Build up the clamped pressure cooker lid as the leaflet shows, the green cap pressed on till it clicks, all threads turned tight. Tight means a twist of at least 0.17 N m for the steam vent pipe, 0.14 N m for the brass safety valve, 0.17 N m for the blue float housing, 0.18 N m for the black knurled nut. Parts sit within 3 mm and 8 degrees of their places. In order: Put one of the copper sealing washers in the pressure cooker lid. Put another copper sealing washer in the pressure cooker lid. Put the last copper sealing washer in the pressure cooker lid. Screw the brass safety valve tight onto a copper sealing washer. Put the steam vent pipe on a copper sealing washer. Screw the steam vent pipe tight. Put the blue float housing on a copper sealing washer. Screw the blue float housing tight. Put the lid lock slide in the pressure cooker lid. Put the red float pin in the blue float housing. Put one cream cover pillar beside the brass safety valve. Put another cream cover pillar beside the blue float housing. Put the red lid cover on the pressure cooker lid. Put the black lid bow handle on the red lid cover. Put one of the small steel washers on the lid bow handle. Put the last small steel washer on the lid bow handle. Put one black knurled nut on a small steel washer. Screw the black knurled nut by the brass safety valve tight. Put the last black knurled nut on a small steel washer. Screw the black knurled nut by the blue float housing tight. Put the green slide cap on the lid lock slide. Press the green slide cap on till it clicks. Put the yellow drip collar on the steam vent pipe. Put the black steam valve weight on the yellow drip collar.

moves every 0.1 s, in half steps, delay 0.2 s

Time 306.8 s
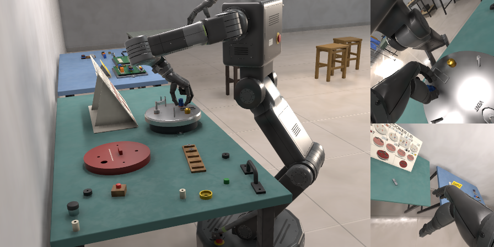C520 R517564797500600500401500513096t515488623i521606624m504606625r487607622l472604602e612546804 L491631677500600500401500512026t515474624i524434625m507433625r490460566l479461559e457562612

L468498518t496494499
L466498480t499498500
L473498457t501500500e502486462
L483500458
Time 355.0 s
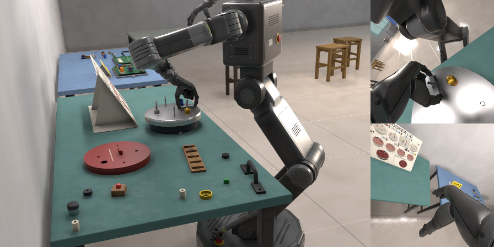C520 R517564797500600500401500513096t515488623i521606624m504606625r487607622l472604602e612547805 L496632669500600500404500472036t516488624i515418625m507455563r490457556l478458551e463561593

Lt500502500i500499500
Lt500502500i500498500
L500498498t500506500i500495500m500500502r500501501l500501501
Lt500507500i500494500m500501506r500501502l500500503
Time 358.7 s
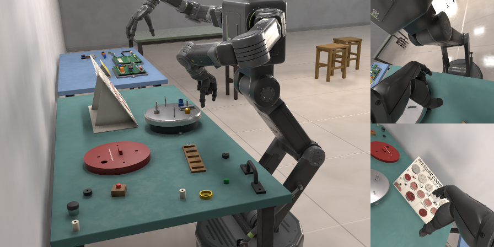C520 R446564732500600500419500441096t515488623i521606624m504606625r487607622l472604602e510547802 L518615624500600500449500414049t515497625i515410625m506457574r490460566l479461559e547553544

hold
hold
hold
E487502
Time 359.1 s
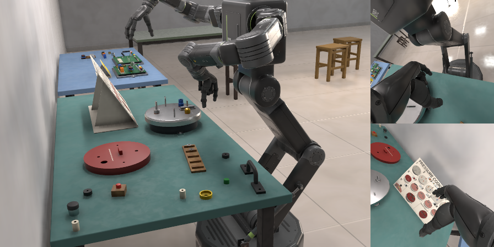C520 R445564731500600500420500441096t515488623i521606624m504606625r487607622l472604602e509547802 L518615624500600500450500413049t515497625i515410625m506457574r490460566l479461559e549553544

E465505
E444509
E440509
E456507
hold
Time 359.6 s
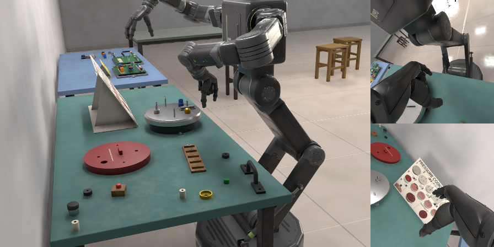C520 R445564731500600500420500441096t515488623i521606624m504606625r487607622l472604602e509547802 L518615624500600500450500413049t515497625i515410625m506457574r490460566l479461559e549553544

hold
hold
hold
hold
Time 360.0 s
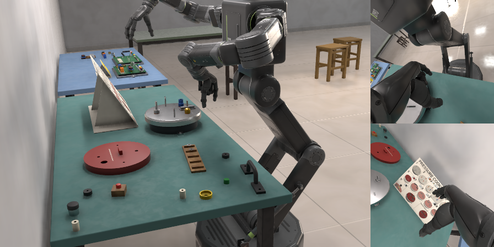C520 R445564731500600500419500441096t515488623i521606624m504606625r487607622l472604602e509547802 L518615624500600500450500413049t515497625i515410625m506457574r490460566l479461559e549553544

hold
L487490479500488500500t500498500i500503500
L472482458500474500500t500493500i500509500
L456482434502458501500t500489500i500512500
L446490421502450501500t500489500i500512500
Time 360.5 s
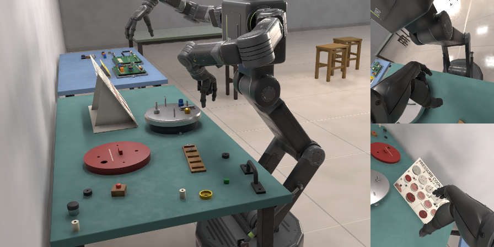C520 R445564731500600500419500441096t515488623i521606624m504606625r487607622l472604602e509547802 L516614621500600500455500411047t515496625i515412625m506457574r490460566l479461559e550553544

L439494412500444500500t500490500i500512500
L437498411500442500500t500491500i500507500
L437500411500442500500t500491500i500505500
L437502411500442500500t500500499i500503500e530490495
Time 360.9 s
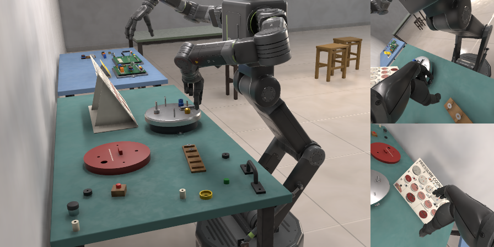C520 R445564731500600500420500441096t515488623i521606624m504606625r487607622l472604602e509547802 L505612606500600500488500401026t515482625i515427625m506457574r490460566l479461559e561551541

L436504409498442499500t501495498i501511498m500500498r500500499l500499499
L436504409497442501500t501500500i500501500m500499500r500500501l500499500
L437506411499444502500t500493499i500505499m500499499r500500499
L435508411499442502500t500501501i499497501m500500501r500500501l500500501
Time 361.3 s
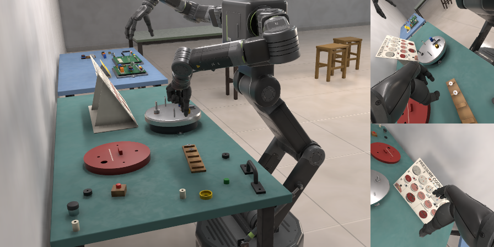C520 R445564731500600500419500441096t515488623i521606624m504606625r487607622l472604602e509546802 L493613588501600501528500404016t515476623i516435625m506457573r490460565l479461559e567550540

L436510413500442500500t500499500i500502500
L436510413498444499500t500501501i500497501m500500501
L436512413497444501500e480498502
L436512413497442501500e475494503
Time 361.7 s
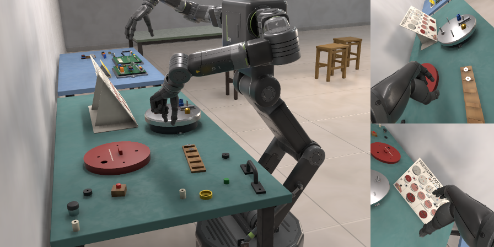C520 R445564731500600500419500441096t515488623i521606624m504606625r487607622l472604602e509546802 L480614570500600501564501423015t515475624i516434625m506457574r490460566l479461560e568551540

L437514411499442502500i499500500
L434516412499442502500
L436520413498442499500
L436522415498442499500
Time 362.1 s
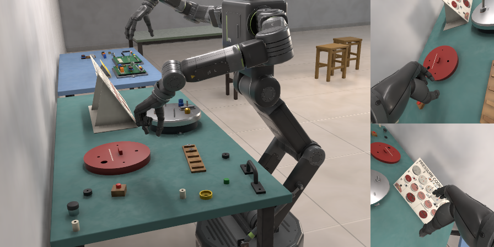C520 R445564731500600500419500441096t515488623i521606624m504606625r487607622l472604602e509547802 L467617551500600501589500454016t515475625i515432626m506457574r490460566l479461560e562550540

L436526415497442501500
L437530416497444501500
L440540419497446501500e427514530
L448546431497450501500
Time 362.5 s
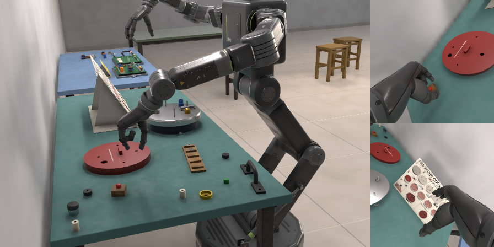C520 R445564731500600500419500441096t515488623i521606624m504606625r487607622l472604602e509547802 L454622534500600501600500493016t515475625i515432626m506457574r490460566l479461560e552552543

L460552449497460501500
L475552470498470499500
L488536487498484499500
L496514498497494501500
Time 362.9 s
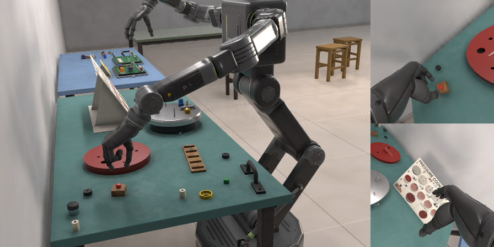C520 R445564731500600500420500441096t515488623i521606624m504606625r487607622l472604602e509546802 L444632521500600501597500525016t515475625i515432626m506457574r490460566l479461560e538557549

L500500500
hold
hold
L500514504
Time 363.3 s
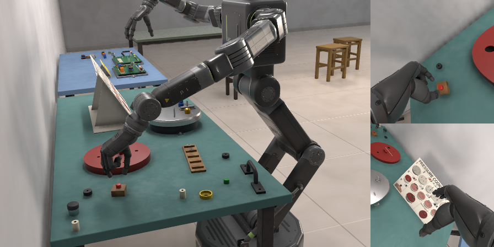C520 R445564731500600500420500441096t515488623i521606624m504606625r487607622l472604602e509546802 L443635519500600500596500530016t515475625i515432626m506457574r490460566l479461560e535560552

L500526504
L501536503
L502532501500500500500
L502528501
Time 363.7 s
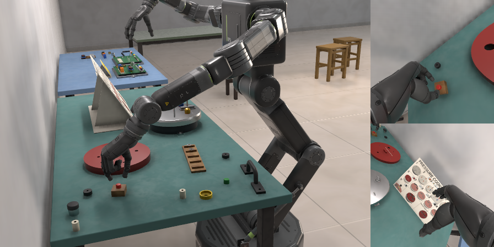C520 R445564731500600500419500441096t515488623i521606624m504606625r487607622l472604602e509546802 L443639520500600500596500529016t515475625i515432626m506457574r490460566l479461560e534562553

L502520501
hold
hold
hold
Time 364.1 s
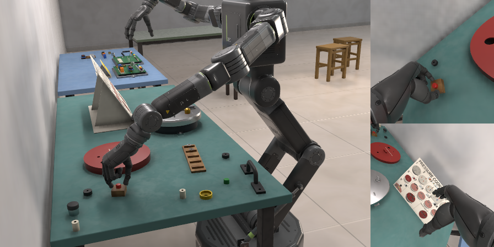C520 R445564731500600500419500441096t515488623i521606624m504606625r487607622l472604602e509547802 L443644520500600500596500529016t515475625i515432626m506457574r490460566l479461560e532566555

Lt500494500i501507500
hold
Lt500494500i501507500
Lt500495500i500507500
Lt500495500i500507500
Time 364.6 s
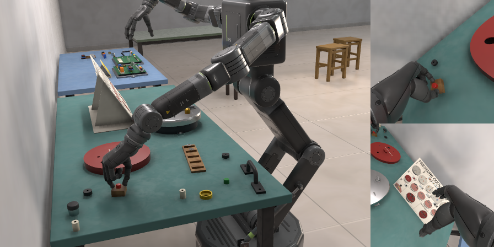C520 R445564731500600500420500441096t515488623i521606624m504606625r487607622l472604602e509547802 L443644520500600500596500529009t515471625i516437626m506457574r490460566l479461560e532566555

Lt500499499i500503499
Lt500495498i501506497m500500499r500500499l500500499
Lt501490497i502510496m500500497r500500497l500500498
Lt501487496i502512496l501500497
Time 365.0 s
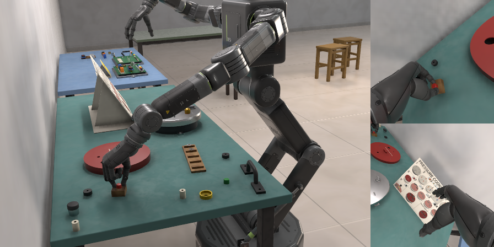C520 R445564731500600500420500441096t515488623i521606624m504606625r487607622l472604602e509546802 L443644520500600500596500529005t515468625i516441627m506456574r490460566l479461560e532566555

Lm500500497r500500497
Lm500500497r500500497l501499498
Lm500500497r500500497l501500498
Lm500500497r500500497l500500498
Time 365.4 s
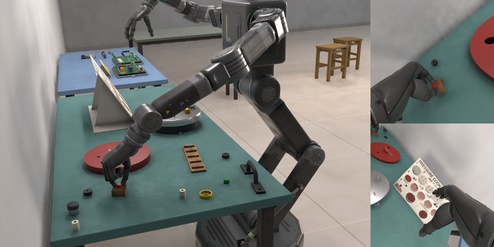C520 R445564731500600500420500441096t515488623i521606624m504606625r487607622l472604602e509547802 L443644520500600500596500529003t515467624i516442626m506456571r490460563l479460557e532566555

hold
Lm500500497r500499497l500500498
hold
Lm500500497r500499498l500499498
hold
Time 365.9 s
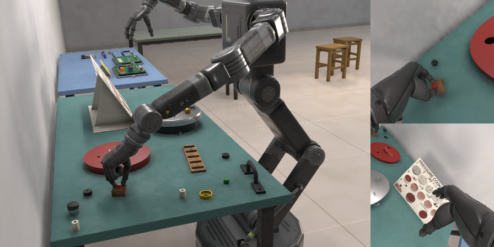C520 R445564731500600500419500441096t515488623i521606624m504606625r487607622l472604602e509547802 L443644520500600500596500529003t515467624i516442626m506456567r490460559l479460554e532566555

Lm500499498r499499499l500499498
L504496502
hold
Lm500500499r500499499l500499500
hold
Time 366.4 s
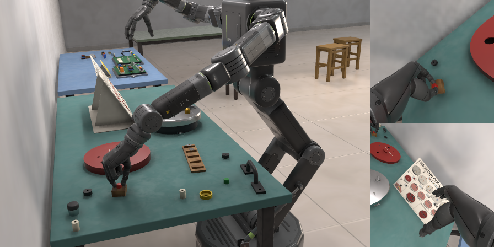C520 R445564731500600500419500441096t515488623i521606624m504606625r487607622l472604602e509547802 L443644520500600500596500529004t515467624i516442626m506455564r490458557l478459551e532566555

L501494498
L501476498
L503454503500502500500
L509432525500508500500e531442467
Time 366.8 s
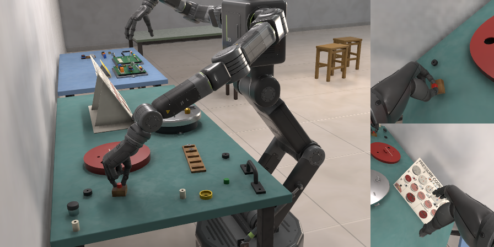C520 R445564731500600500419500441096t515488623i521606624m504606625r487607622l472604602e509547802 L443644520500600500596500529004t515467624i516442626m506455563r490458556l478458551e532566555

L518424551500516500500
L526432578500522500500
L531446597500526500500
L532458611503528499500
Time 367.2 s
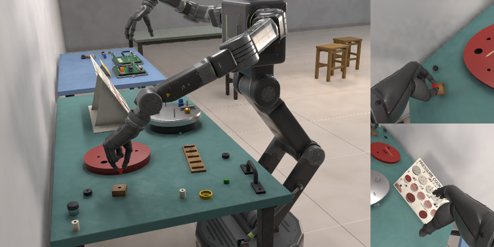C520 R445564731500600500420500441096t515488623i521606624m504606625r487607622l472604602e509546802 L445631526500600500597500522004t515467624i516442626m506455563r490458556l478458551e538556549

L533464615503528499500e539466484
L533472615501528498500
L533476615500528500500
L534478618502530501500
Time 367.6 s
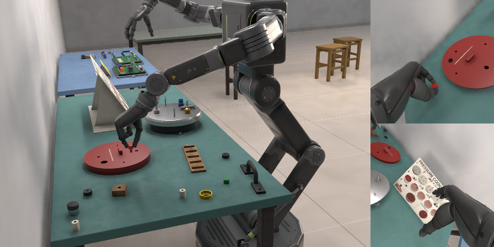C520 R445564731500600500420500441096t515488623i521606624m504606625r487607622l472604602e509546802 L451623548500600500600500504004t515467624i516442626m506455563r490458556l478458551e548548544

L534480616503530499500
L534480616503528499500e500488500
L533482615500528500500e492490503
L532486617500528500500e485490505
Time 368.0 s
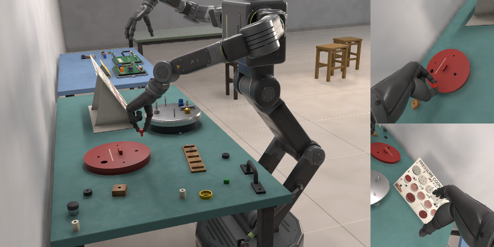C520 R445564731500600500420500441096t515488623i521606624m504606625r487607622l472604602e509547802 L458619571500600500599500484004t515467624i516442626m506455563r490458556l478458551e552545543

L533486615501528498500
L533490613501528498500
L534486616502530501500
L534490616502530501500
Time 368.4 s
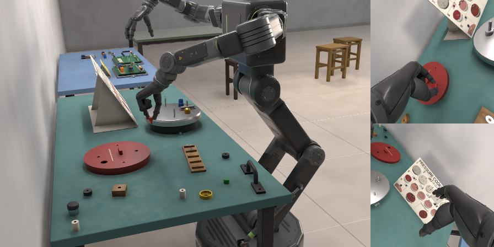C520 R445564731500600500420500441096t515488623i521606624m504606625r487607622l472604602e509547802 L465616595500600500594500465004t515467624i516442626m506455563r490458556l478458551e549543544

L534490616503528499500e449496524
L533490615501528498500e444492527
L533490615500528500500e439494531
L533494615500528500500
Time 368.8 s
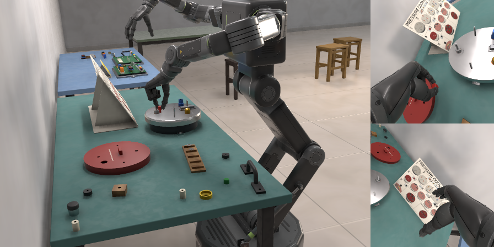C520 R445564731500600500420500441096t515488623i521606624m504606625r487607622l472604602e509546802 L471614618500600500585500447004t515467624i516442626m506455563r490458556l478458551e542543547

L533494613500528500500
L535494614502530501500t503489497r500499499
L535496614502530501500
L535498614502528501500e429506568
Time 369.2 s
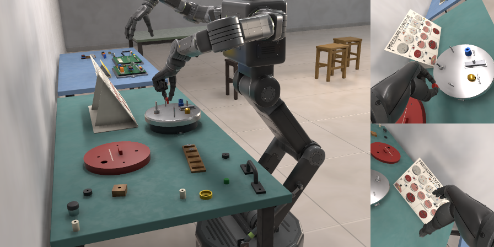C520 R445564731500600500419500441096t515488623i521606624m504606625r487607622l472604602e509547802 L478613642500600500573500431004t515467624i516442626m506455563r490458556l478458551e529543554

Re502498501 L533500613500528500500e428502576
L532502606500526500500e434508581
L531508599501524498500e443514576
L525508582502520501500e456512564
